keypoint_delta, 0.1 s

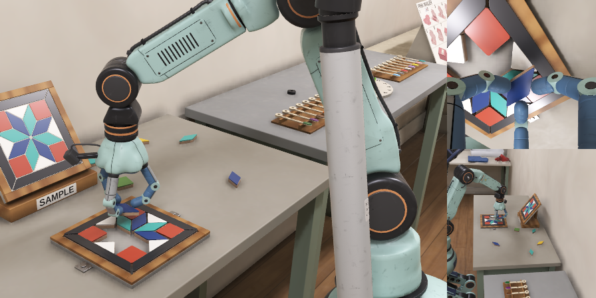R -165 553 951, 0 100 1, 25 -1 97, 27, tips 0 -23 133, 18 11 132, -19 10 132. Base. Camera 597, 2 40 91, 100 -5 0

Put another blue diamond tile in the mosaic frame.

R488507474500500503498501494t500503498i498499499m501499499
